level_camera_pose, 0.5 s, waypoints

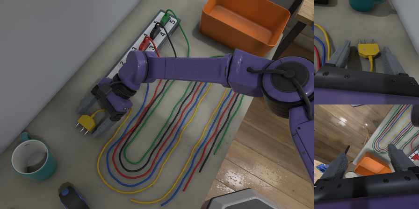R 423 341 334, 0 100 0, -97 0 -25, 94. L -110 682 272, -62 63 -46, -60 0 80, 72. Camera 701, 9 89 44, 99 -10 0
R606585334500600500403500475094 L472671318438563454440500580072

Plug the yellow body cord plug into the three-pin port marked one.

R606585333 L471671318443563447432500573072
